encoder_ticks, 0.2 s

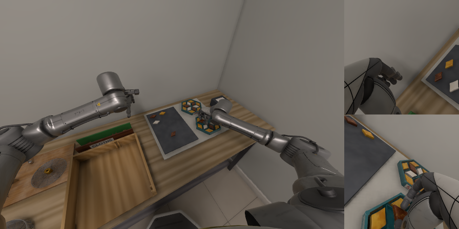R joints 28 55 -41 105 40 -56 34, 658 -329 49, 0 0 -100, 97 26 0, 12, tips 16 31 122, 18 70 124, 7 47 73, -10 44 65. L joints 60 45 -54 117 41 -92 73, 661 125 239, 0 0 -100, -100 0 0, 104, tips 9 10 133, 25 -112 135, 6 -113 135, -11 -113 131. Torso joints 775. Camera 137 -16 658, 71 -13 -69, -17 -98 0
2367,2679,1586,3238,2504,1408,2430,12,16,31,122,18,70,124,7,47,73,-10,44,65,2726,2562,1431,3382,2515,996,2880,104,9,10,133,25,-112,135,6,-113,135,-11,-113,131,775

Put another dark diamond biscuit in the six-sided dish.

2365,2678,1586,3237,2502,1408,2432,0,16,35,121,18,66,123,7,47,74,-11,44,65,2726,2562,1431,3383,2514,996,2880,104,9,10,133,25,-112,135,6,-113,135,-11,-113,131,775
